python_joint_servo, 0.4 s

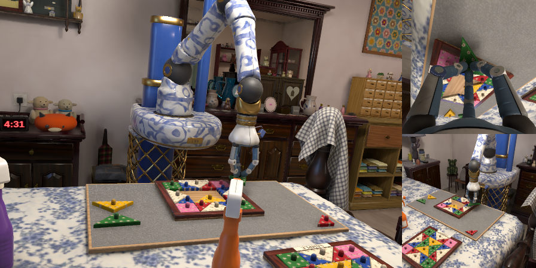R joints -27 38 -14 117 19 27 4, 456 106 81, 1 0 -100, 100 -8 1, 6, tips 0 -12 146, 9 5 146, -10 6 145. Torso joints 470. Base. Camera 1343 -388 388, -91 36 -20, 35 93 10
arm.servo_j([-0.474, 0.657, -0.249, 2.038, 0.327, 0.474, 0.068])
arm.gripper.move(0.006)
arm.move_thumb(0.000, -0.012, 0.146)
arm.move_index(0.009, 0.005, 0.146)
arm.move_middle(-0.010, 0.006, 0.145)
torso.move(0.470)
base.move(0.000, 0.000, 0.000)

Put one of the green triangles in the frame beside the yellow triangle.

arm.servo_j([-0.165, 0.688, -0.112, 1.970, 0.147, 0.483, -0.463])
arm.gripper.move(0.000)
arm.move_thumb(0.000, -0.007, 0.144)
arm.move_index(0.004, 0.001, 0.143)
arm.move_middle(-0.004, 0.002, 0.142)
